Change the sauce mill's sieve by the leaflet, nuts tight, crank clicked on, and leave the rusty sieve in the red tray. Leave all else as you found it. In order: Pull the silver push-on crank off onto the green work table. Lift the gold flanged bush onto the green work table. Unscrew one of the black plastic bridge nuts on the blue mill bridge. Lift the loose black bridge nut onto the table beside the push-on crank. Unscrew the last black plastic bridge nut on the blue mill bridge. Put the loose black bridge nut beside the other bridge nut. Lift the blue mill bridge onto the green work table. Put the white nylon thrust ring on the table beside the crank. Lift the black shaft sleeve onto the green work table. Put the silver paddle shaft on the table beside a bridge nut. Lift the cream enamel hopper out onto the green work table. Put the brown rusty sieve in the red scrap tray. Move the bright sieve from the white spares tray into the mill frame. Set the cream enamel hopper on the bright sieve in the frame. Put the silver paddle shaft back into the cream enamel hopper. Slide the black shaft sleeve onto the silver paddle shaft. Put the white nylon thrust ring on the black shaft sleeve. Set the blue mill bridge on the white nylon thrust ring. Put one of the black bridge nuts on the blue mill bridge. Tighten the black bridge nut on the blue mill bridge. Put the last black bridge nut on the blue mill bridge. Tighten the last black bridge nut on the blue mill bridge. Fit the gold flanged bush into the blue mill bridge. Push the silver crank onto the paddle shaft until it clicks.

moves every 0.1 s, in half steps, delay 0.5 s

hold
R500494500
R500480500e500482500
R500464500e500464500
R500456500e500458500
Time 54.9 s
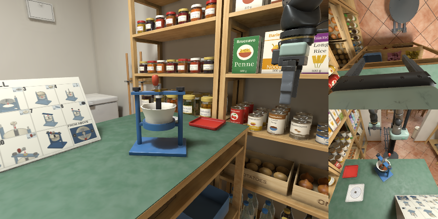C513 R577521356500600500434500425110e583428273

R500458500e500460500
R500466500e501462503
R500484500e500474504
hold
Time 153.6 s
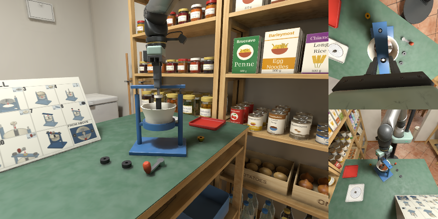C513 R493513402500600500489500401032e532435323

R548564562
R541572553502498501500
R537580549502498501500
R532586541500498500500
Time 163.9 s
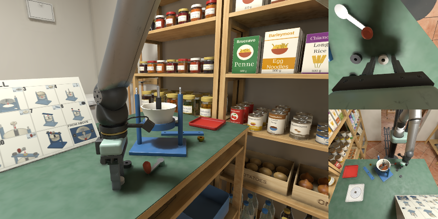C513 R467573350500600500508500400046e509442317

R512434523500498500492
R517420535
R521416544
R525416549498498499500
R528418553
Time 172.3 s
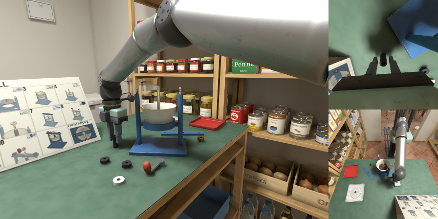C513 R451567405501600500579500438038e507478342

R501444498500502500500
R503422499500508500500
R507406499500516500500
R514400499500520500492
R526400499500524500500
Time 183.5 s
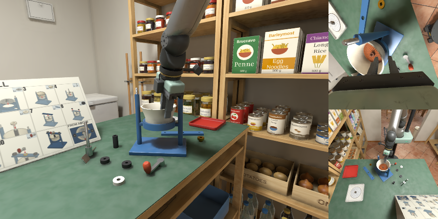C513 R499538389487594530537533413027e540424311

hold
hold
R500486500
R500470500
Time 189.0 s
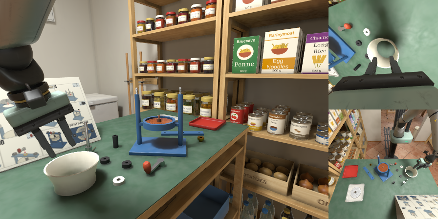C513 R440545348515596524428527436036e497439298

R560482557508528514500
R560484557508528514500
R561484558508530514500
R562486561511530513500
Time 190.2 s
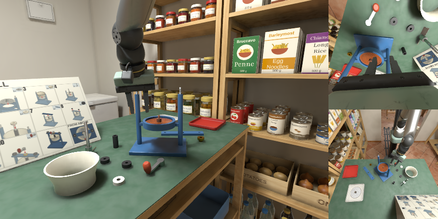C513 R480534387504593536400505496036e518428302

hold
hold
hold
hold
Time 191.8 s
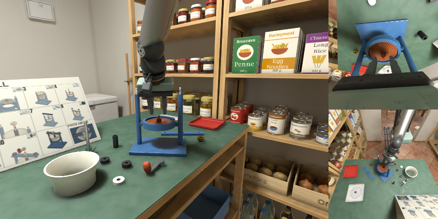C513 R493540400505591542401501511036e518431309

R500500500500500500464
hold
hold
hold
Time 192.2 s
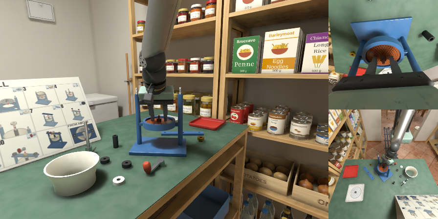C513 R493546403505591542401500511036e515435313

hold
hold
R500488500
R502472501
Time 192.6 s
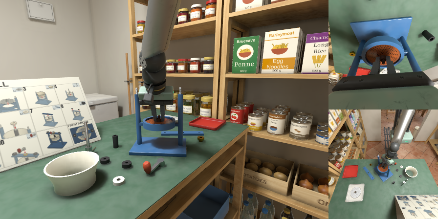C513 R493546403505591542401500511017e515435313

R505454507
R508442518500502500500
R520444546e532494516
R534456570500504500500
R544474585
R545484587500504500500
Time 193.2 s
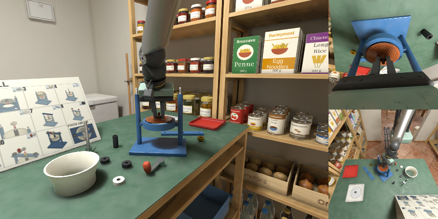C513 R493542403505591542401500511017e516434312

R551494589
R552502587502504501500
R555508584502504501500
R555514582502504501500
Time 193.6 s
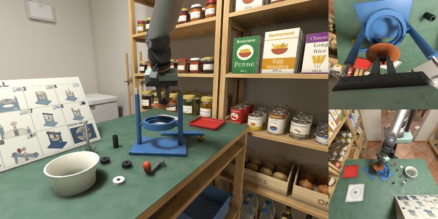C513 R499531415506591542401500513017e522433315

R557520581500504500500
R559524578500504500500
R564528573503504499500
R567534568503506499500
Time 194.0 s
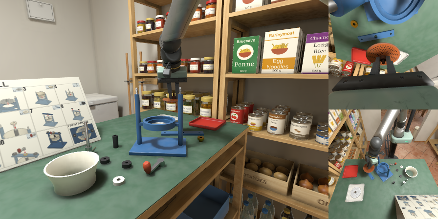C513 R512531437507591541401500516017e529444332

R568540562
R571546554500504500500
R572552543502504501500
R572558534502504501500
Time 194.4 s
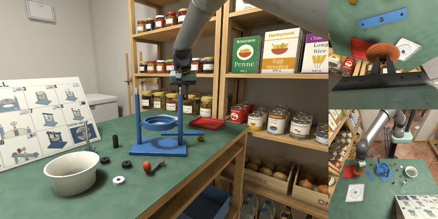C513 R523536453508591541402500519017e533455342

R569558521
R561554507501502498500
R542538499
R527524497500502500500
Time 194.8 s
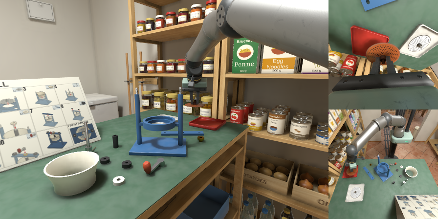C513 R541547467510591541403500523017e543476354

R513510498
hold
hold
hold
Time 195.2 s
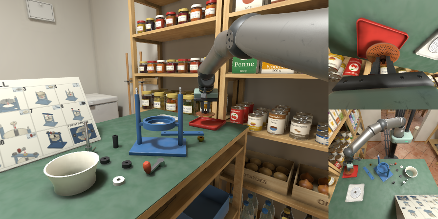C513 R554558470511590541403501525017e549484358

R500512500
R498524499
R500538500
R500544500
R500536500
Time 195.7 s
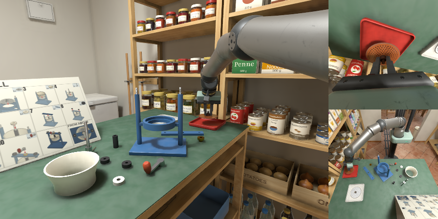C513 R555560469511591541403500525017e550484358

R499520502
hold
R500502500
hold
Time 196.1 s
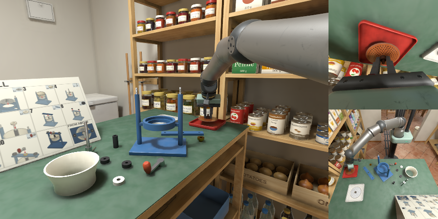C513 R555566469511591541403501525017e550489359

hold
R500500500500500500519
hold
hold
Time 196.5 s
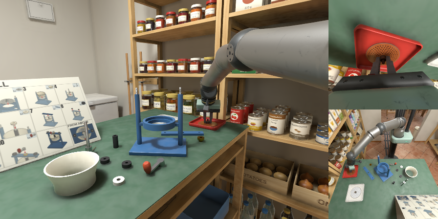C513 R555570470511591541403500525017e550491359

hold
hold
hold
R499490495
R496476486
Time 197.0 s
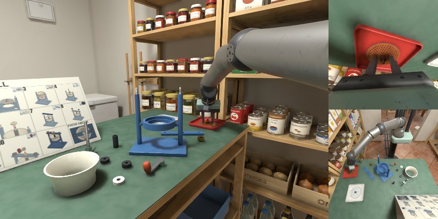C513 R555570470511591541403500525036e550491359

R496460475497504501500
R496452463492512502500
R495444444479528509500
R493440427467546513500
R485436420460556521500
R477434420458562529500
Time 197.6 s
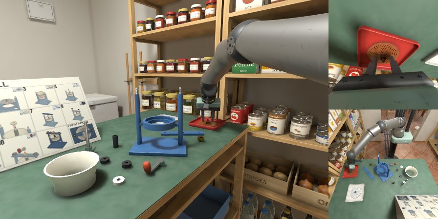C513 R555567467511591541403500526036e550486358

R468432431461564536500
R456434445467564539500
R440438468469564542500
R431442493473566547500
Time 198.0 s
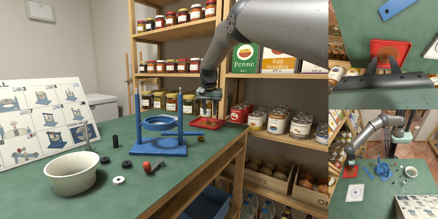C513 R553554454512597521413500550036e547475355

R425456519481566549500
R421466538489564551500
R423478555495564553500
R429486568502566554500
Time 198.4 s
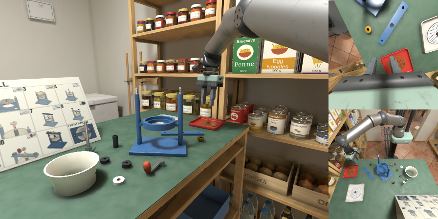C513 R545539440488599494447499585036e551472354

R431492576509564553500
R435496582515566550500
R438502589522566547500
R441504591527564545500
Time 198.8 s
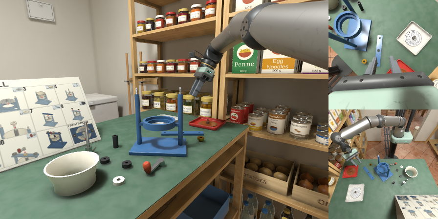C513 R528530446449586498495499600036e557478356

R450514589528560539500
R458520577525552528500e526562519
R472520553518536517500
R489516531513522510500
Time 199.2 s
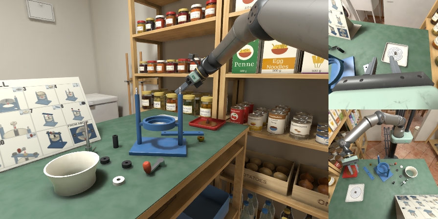C513 R513529462428560534543500590036e560473354

R497510514506512506500
hold
hold
hold
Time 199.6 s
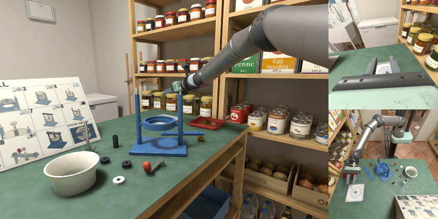C513 R501532480438531572576500565036e564483357

hold
hold
R502504501
R502516501e500516500
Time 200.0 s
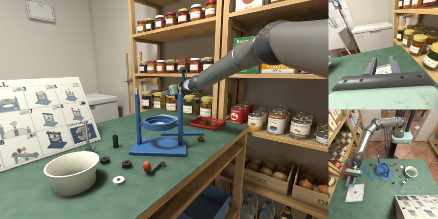C513 R500533482441528576579500561036e567487358

R500532500e500532500
R498546499e500544500
R500552500e502550501
R500548500e502548501
R500544500e502544501
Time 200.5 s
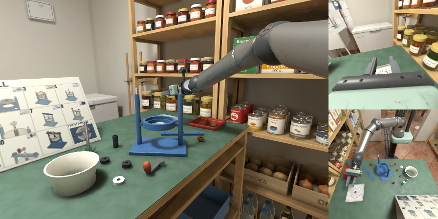C513 R500534482441528576579500561036e567488358

R500536500e500538500
R500538500e500538500
R500536500e500536500
R500526500e498528499
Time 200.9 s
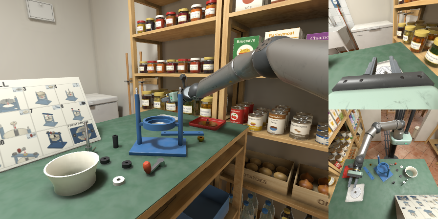C513 R500543482441528576579500561036e567497358

R500510500e497516501
Re497504501
hold
hold
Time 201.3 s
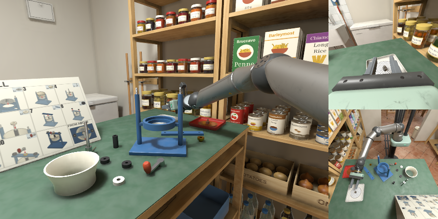C513 R500554482441528576579500561036e567508358

hold
hold
hold
hold
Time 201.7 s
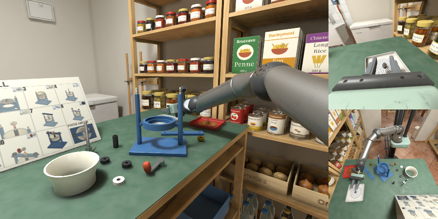C513 R500556482441528576579500561036e567510358

R497512505
R493524512
R486538520
R484542523
R486534520
R490520513
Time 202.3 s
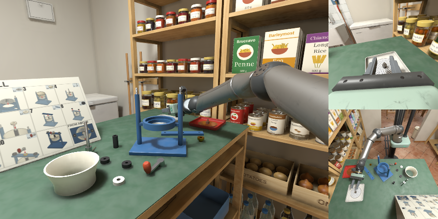C513 R500557483441528576579500561036e566511358

hold
R499504502
hold
hold
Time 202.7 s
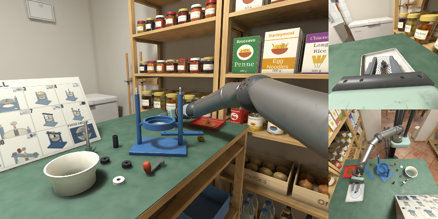C513 R497564486441528576579500561036e559518360

R500500500501500498464
hold
hold
hold
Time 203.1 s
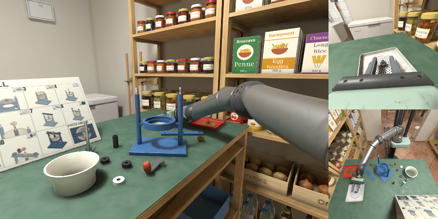C513 R497566488441528576579500561036e555522360

hold
hold
R500496500
R500484500e502484501
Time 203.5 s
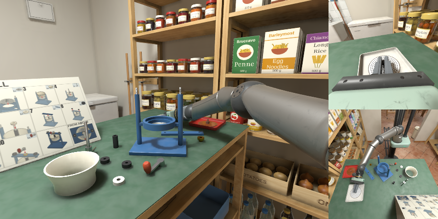C513 R497566488442528576579499561007e555522360

R500466500e502468501
R500454500e500456500
R500448500e500450500
R500444500e501448498
R500454500e501456498
R500462500e500460500
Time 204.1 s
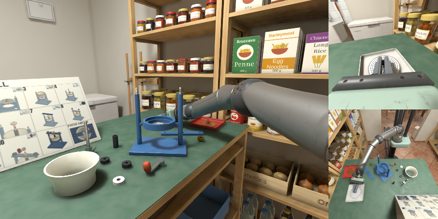C513 R497563488442528576579499561007e555520360

R500460500e500460500
R500464500e500464500
R500478500e500474500
Re500490500
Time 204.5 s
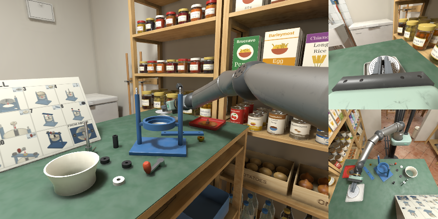C513 R497551488442528576579499561007e555507360

hold
hold
hold
hold
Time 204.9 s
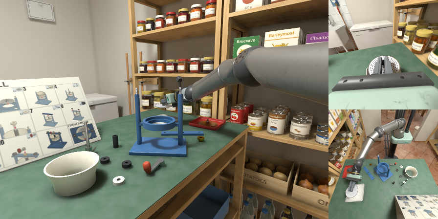C513 R497543488442528576579499561007e555499360

R499484497
R499468493
R501446478501502503500
R500434463
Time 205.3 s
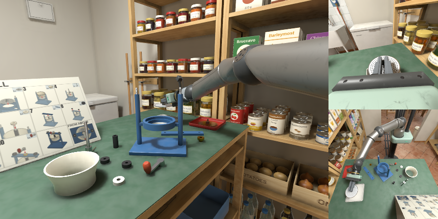C513 R497544488442528576579499561007e555499360

R499442461500500500500
R496466466e559486490
R491476467e544488491
R494474467e503442486
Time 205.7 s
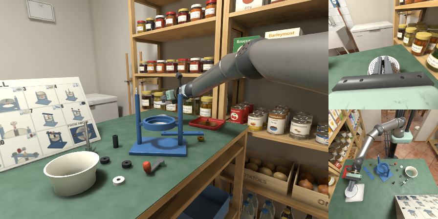C513 R496539486442528577580499561007e557496360

R494468467e480414479
R497462457
R499456433498502499500
R496448410
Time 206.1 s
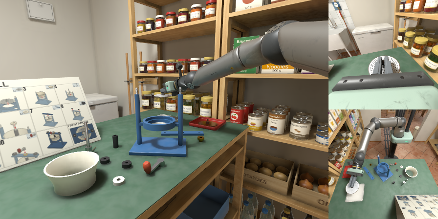C513 R496528478442527577580500560007e573487357

R495452403500504500500
R495462403
R493468399500502500500
R492474397
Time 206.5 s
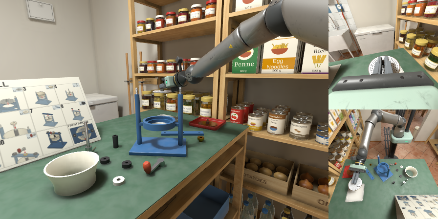C513 R495520467442527577580500560007e568464350

R490484396498502499500
R489496395
R489508395500500500500
R490522405500500500500
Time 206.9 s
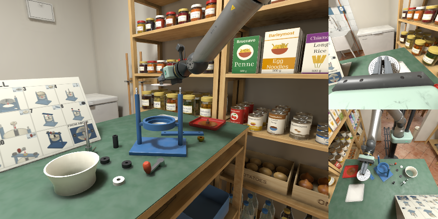C513 R495510445444527579582500558007e562441334

R492540417
R491554431500500500500e463498497
R492570449e430510511
R492576466500500500500e408524517
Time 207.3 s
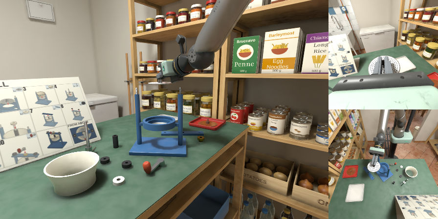C513 R493509421446528579582499557007e557428320

R496562482e420526515
R499538493e447520512
R501518498e474510506
Re492504502
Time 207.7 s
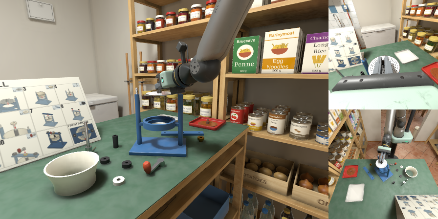C513 R493518407446528580583499556007e552426317

hold
hold
hold
hold
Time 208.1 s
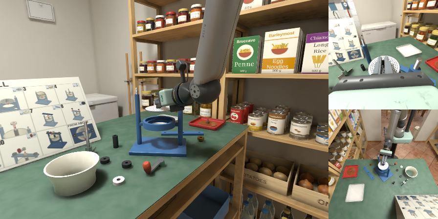C513 R492530403446528580583499556007e536431320

hold
R500512500e484508504
R499526497500502500500e462518506
R498532496e444524505
R501534498e419532497
R503530499e385544480
R498520499e419534484
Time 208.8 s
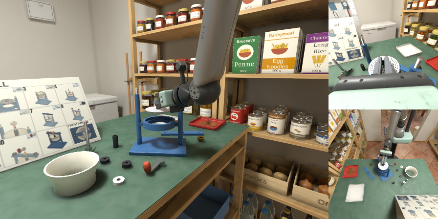C513 R492530403446528580583499556007e535432320

R497512501502500501500e487514506
R505508503e516502516
hold
R498504499498500499500
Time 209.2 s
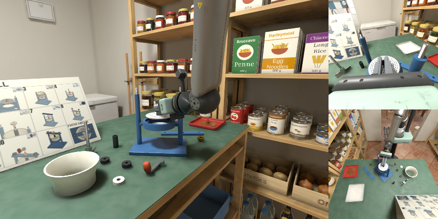C513 R492537403447528580583499556007e522437321

hold
hold
R500502500500496500500
R500506500500490500500
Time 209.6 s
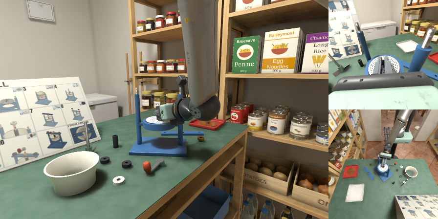C513 R492540403446527580583499556007e514441321

R500508500500490500500
R500506500500492500500
hold
hold
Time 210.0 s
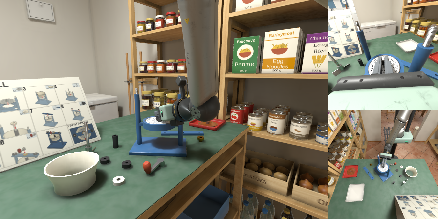C513 R492541403446528580583500556007e515442321

hold
R500502500500500500529
hold
hold
